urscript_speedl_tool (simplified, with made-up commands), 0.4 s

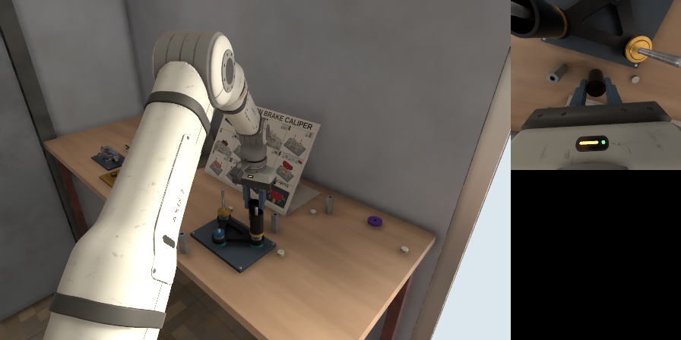R -9 517 755, 0 100 0, -92 0 40, 32. Base. Camera 571, -1 47 88, 100 1 0

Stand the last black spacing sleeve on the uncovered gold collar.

speedl(in_tool([0.013, 0.016, -0.219, 0.00, 0.00, -0.06]), a=5)
rq_move(255)
set_base([0.000, 0.000, 0.000])
